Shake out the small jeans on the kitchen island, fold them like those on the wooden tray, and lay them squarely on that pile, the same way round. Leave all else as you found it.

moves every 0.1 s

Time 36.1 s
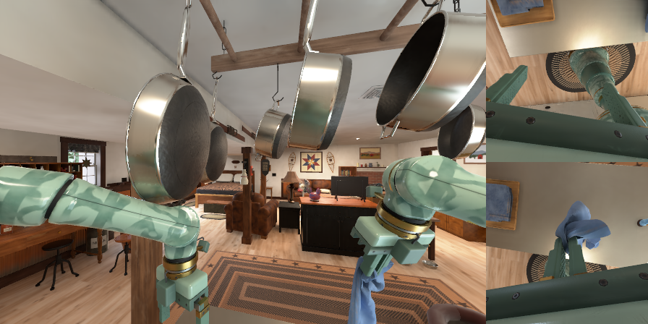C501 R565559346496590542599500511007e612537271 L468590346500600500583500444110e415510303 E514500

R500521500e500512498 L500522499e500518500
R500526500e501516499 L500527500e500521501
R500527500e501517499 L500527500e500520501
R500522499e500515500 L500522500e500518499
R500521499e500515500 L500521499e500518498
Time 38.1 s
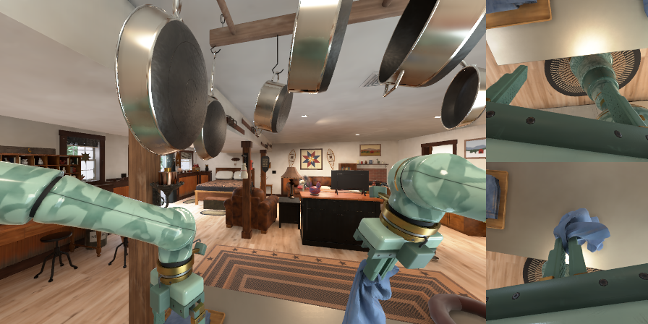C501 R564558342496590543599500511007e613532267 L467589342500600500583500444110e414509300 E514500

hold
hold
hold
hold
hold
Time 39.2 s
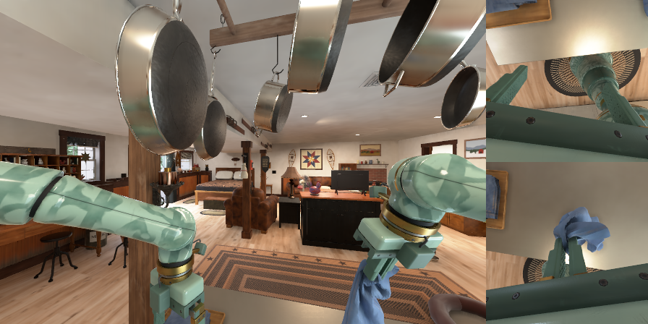C501 R564558342496590543599500511007e613532267 L467589342500600500583500444110e414509300 E514500

E495506
E480528
E458561
E435595
E418620
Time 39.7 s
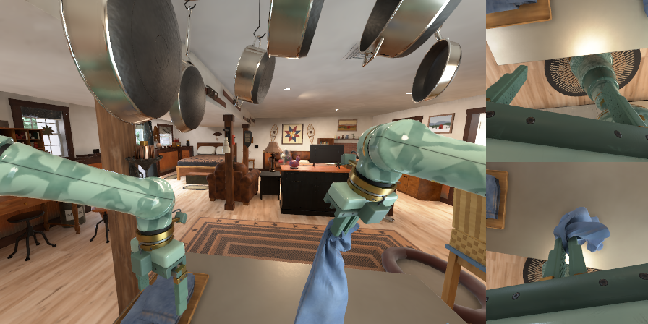C512 R548555349490590542597500524007e607529281 L452585335500600500590500456110e405505286 E506511

E412628
E418618
E436592
E461557
hold
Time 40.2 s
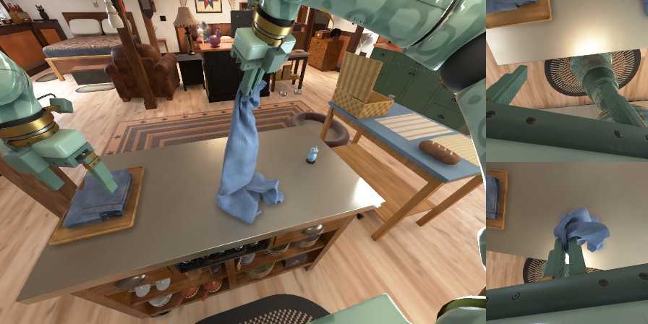C544 R500544360475590535581500559007e580518319 L416575310500600500600500493110e391494247 E484544

hold
hold
hold
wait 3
L496500498500499500500
L487497495501498501500
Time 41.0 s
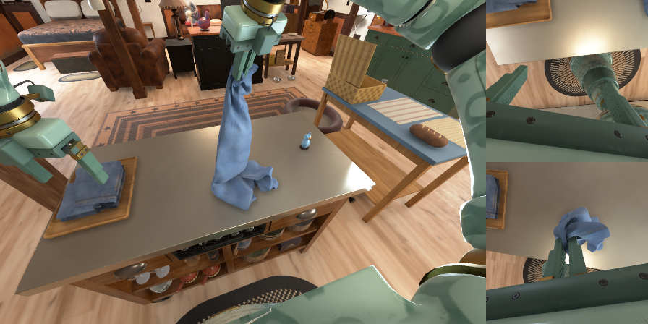C546 R497543360474590534579500561007e578517321 L414574308500600500600500496110e390493245 E483546

L474494489501495503500
L462492482501493504500
L454491474501491504500
L448493467501490504500
L446497460500489503500e480511451
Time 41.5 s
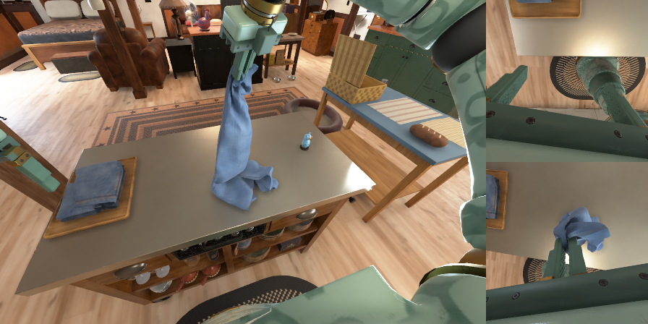C546 R497543360474590534579500561007e578517321 L393569298494600502599505509110e384494229 E483546

L447502453499489501500e478520447
L453510449498490500500e479527446
L463520450498492498500e481535450
L475530454497494496500e481545455
L488538462497498494500e483551465
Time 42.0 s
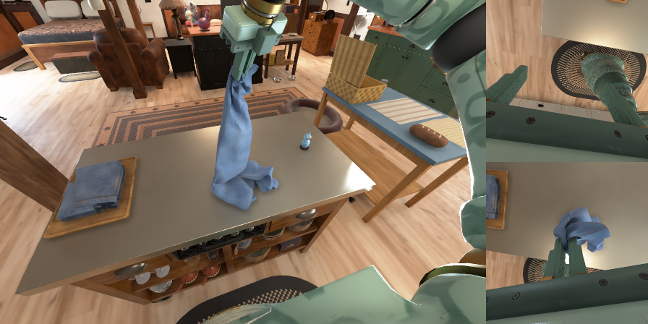C546 R497543360474590534579500561007e578517322 L373574276496600500597503525110e372512202 E483546

L500542473497502494500e486553477
L512543485498507494500e488556489
L522542496498511495500e489559501
L528537507499514496500e491556512
L531531515500517498500e493550522
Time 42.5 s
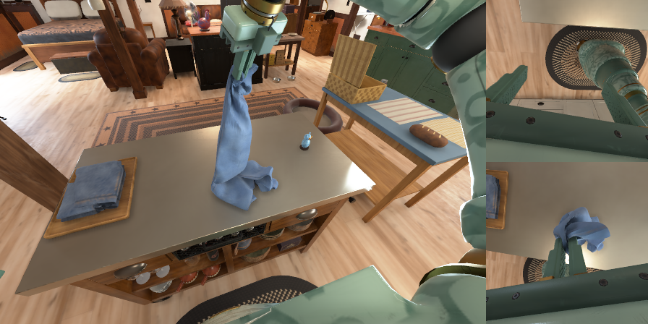C546 R497543360474590534579500561007e578517322 L378597268507600496599493512110e365542198 E483546

L533525520501518500500e497545529
L532516524503518502500e499534532
L530512522503517502500e501526533
L525507521503515503500e501518530
L522504518503513504500e502512527
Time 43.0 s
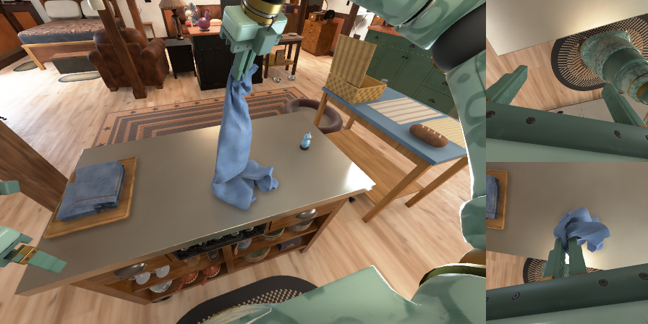C546 R497543360474590534579500561007e578517321 L394605279504600498598496481110e365560214 E483546

L516502513503510504500e502507520
L511501508502507502500e501502513
L505501504
hold
L500501499500500500500
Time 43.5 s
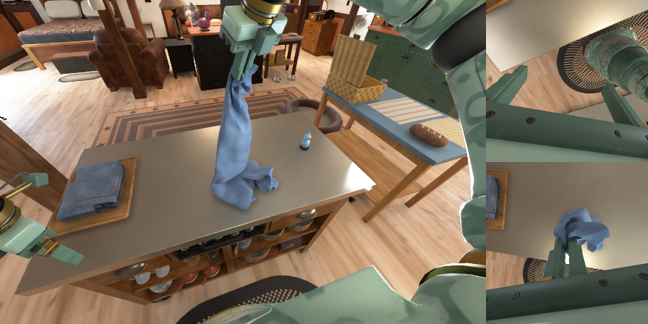C546 R497543360474590534579500561007e578517321 L399605284500600500596500470110e366562220 E483546

hold
L500501499
L508501504500502500500
L523501512500505500500
L534501518500507500500
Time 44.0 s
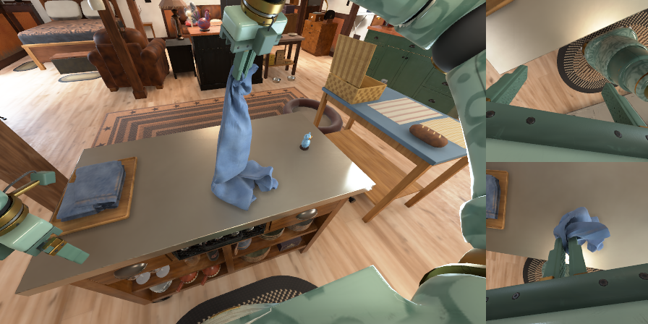C546 R497543360474590534579500561007e578517322 L403605286500600500594500467110e367564225 E483546

L538501520500508500500
L538501520500508500500
L538501519500508500500e515506541
L538501519501508500500e518506540
L538501520501508500500e521505540
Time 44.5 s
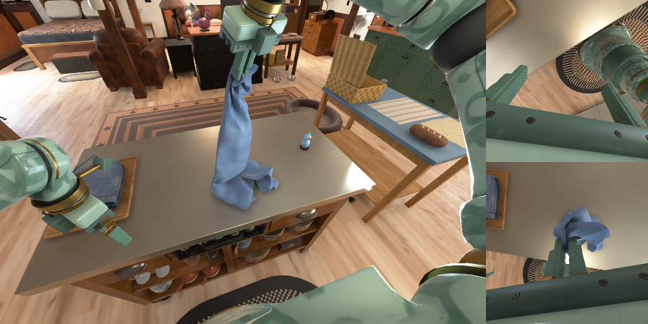C546 R497543360474590534579500561007e578517322 L421605295500600500589500455110e374569246 E483546

L538501520500508500500e522502538
L538501519500508500500e524500537
L538501519501507500500e526500535
L538501519501508500500e527500533
L538501520500508499500e529499532
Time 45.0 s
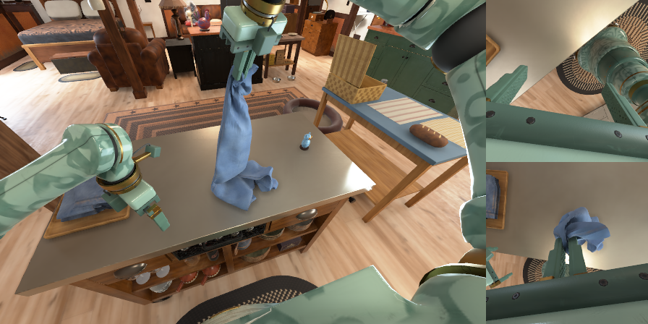C546 R497543360474590534579500561007e578517321 L442605307499600500581501442110e388571265 E483546

L539501520500508499500e531499530
L538501520501508500500e533499527
L538501519501508500500e534498525
L538501519501508500500e535498523
L538501519500508499500e537499521
